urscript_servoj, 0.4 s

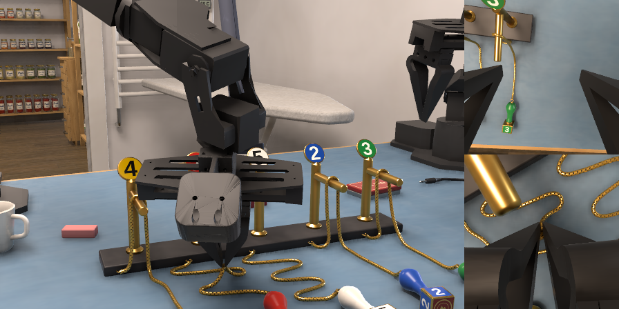R joints 34 33 80 13 76 53, 416 -175 31, -25 11 -96, 40 92 0, 2. L joints 42 34 53 11 102 49, 391 117 163, -24 -2 -97, -8 100 0, 66. Camera 885 -333 249, -92 33 -22, 34 94 0
servoj([0.5925, 0.5820, 1.3966, 0.2354, 1.3205, 0.9283]) # right
rq_move(246) # right
servoj([0.7414, 0.5889, 0.9290, 0.1866, 1.7884, 0.8472]) # left
rq_move(0) # left

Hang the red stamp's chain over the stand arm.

servoj([0.6108, 0.4603, 1.3762, 0.1405, 1.4788, 0.6690]) # right
rq_move(255) # right
